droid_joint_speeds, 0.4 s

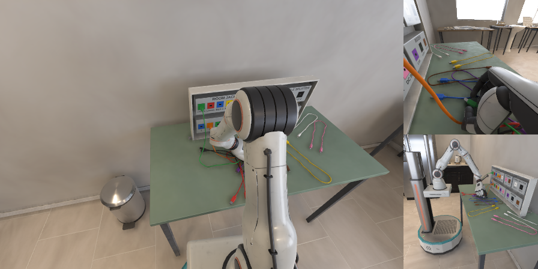R joints -2 29 117 -83 62 166, 604 -168 8, 47 -24 -85, -46 -89 0, 14, tips 23 41 156, 24 91 157, 9 62 105, -14 57 94, -30 55 85. Torso joints 461. Base. Camera 23 148 731, 71 -7 -70, -10 -100 0

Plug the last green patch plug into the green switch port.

[-0.02, 0.02, 0.00, -0.01, 0.04, 0.02, 0.91, 0.002, 0.004, -0.002, 0.000, 0.000, 0.000, 0.000, 0.000, 0.000, 0.000, 0.000, 0.000, 0.000, 0.000, 0.000, 0.000, 0.000, 0.000, 0.000]
